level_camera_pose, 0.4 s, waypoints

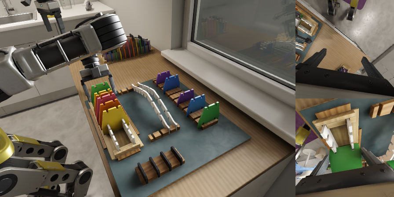R -216 443 603, 23 85 -46, 89 0 45, 96. L -430 234 831, 0 100 0, -79 0 61, 110. Base. Camera 528, -3 61 79, 100 5 0
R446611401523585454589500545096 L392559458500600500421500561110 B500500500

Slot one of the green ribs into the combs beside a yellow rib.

R446618401523586454589500545086 L392558458
